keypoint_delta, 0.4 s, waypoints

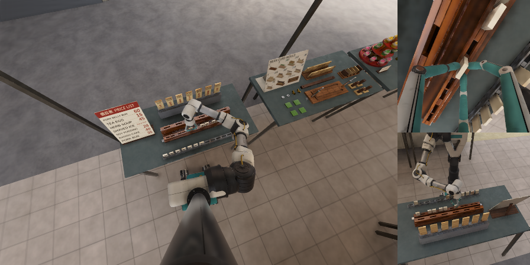R -72 1083 452, 0 100 0, 33 0 -94, 18, tips 0 -16 200, 13 7 200, -13 7 200. Base. Camera 1158, 0 93 36, 100 0 0

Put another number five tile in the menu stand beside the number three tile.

R508467489493501522507501479t500490500i510506500m490506500 B500500500
